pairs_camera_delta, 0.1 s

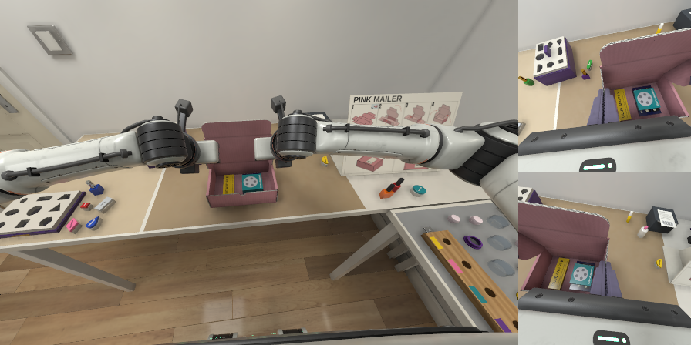R 45 -54 542, -6 2 100, 99 -8 7, 2. L -166 -40 528, -6 2 100, 100 -5 6, 2. Base. Head -3 47. Camera 1324, 0 -68 -73

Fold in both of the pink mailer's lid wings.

R: position x=-1 y=+27 z=+2 rotation rx=+11.5 ry=+0.9 rz=+3.9 grip=-2 | L: position x=+4 y=+27 z=+3 rotation rx=+12.0 ry=-2.4 rz=-2.6 grip=-2 | base forward=+0 left=+0 turn_left=+0.0 | head pan=+0.1 tilt=+0.1
